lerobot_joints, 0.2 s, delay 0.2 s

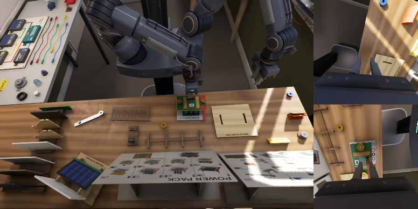R joints -36 55 22 89 -36 59 -13, 358 151 983, 1 1 -100, -100 3 -1, 19. L joints 36 10 -5 114 -20 45 -108, 303 451 981, 0 0 -100, 99 17 0, 27. Torso joints 575. Base. Camera 787 77 1659, -49 -10 -87, 0 99 -11
{"right_j1.pos": -35.7, "right_j2.pos": 55.3, "right_j3.pos": 22.1, "right_j4.pos": 89.2, "right_j5.pos": -36.3, "right_j6.pos": 59.5, "right_j7.pos": -12.6, "right_grip.pos": 17, "left_j1.pos": 35.7, "left_j2.pos": 9.6, "left_j3.pos": -5.3, "left_j4.pos": 114.1, "left_j5.pos": -20.0, "left_j6.pos": 44.5, "left_j7.pos": -108.4, "left_grip.pos": 24, "t1.pos": 574.6, "forward.pos": 0.0, "left.pos": 0.0, "turn_left.pos": 0.0}

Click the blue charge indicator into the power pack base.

{"right_j1.pos": -25.6, "right_j2.pos": 49.2, "right_j3.pos": 21.8, "right_j4.pos": 92.6, "right_j5.pos": -36.3, "right_j6.pos": 60.4, "right_j7.pos": -23.1, "right_grip.pos": 29, "left_j1.pos": 35.7, "left_j2.pos": 9.6, "left_j3.pos": -5.3, "left_j4.pos": 114.1, "left_j5.pos": -20.0, "left_j6.pos": 44.5, "left_j7.pos": -108.4, "left_grip.pos": 24, "t1.pos": 574.5, "forward.pos": 0.0, "left.pos": 0.0, "turn_left.pos": 0.0}
